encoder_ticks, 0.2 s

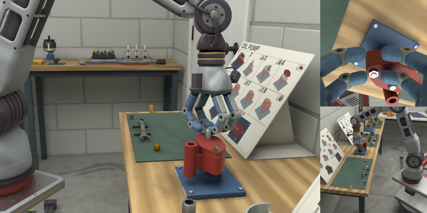R joints 71 20 100 -8 58 49, 465 -518 93, -10 -8 -99, -43 -90 11, 17, tips 19 -16 130, 18 17 130, -18 16 131, -18 -17 130. Torso joints 231. Camera -215 -723 343, 87 42 -26, 44 -90 2
2858,2272,3187,1959,2710,2601,17,19,-16,130,18,17,130,-18,16,131,-18,-17,130,231

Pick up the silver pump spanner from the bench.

2855,2264,3186,1959,2718,2597,23,19,-21,130,18,21,130,-18,21,131,-18,-21,130,231
